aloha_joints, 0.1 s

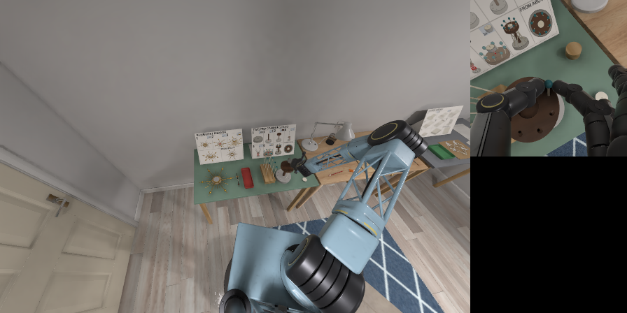R joints 34 74 26 106 5 -36 65, 803 -120 993, 68 -2 -73, -20 -97 -16, 10, tips 0 -18 176, 30 95 176, 0 15 178, -30 95 176. Torso joints 863. Base. Camera 13 217 2012, 60 11 -79, 18 -98 0
[0.600, 1.286, 0.454, 1.851, 0.079, -0.636, 1.137, 0.07, 0.000, -0.018, 0.176, 0.030, 0.095, 0.176, 0.000, 0.015, 0.178, -0.030, 0.095, 0.176, 0.863, 0.000, 0.000, 0.000]

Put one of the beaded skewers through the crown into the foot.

[0.600, 1.286, 0.454, 1.851, 0.079, -0.636, 1.137, 0.09, 0.000, -0.021, 0.176, 0.030, 0.095, 0.176, 0.000, 0.018, 0.178, -0.030, 0.095, 0.176, 0.863, 0.000, 0.000, 0.000]
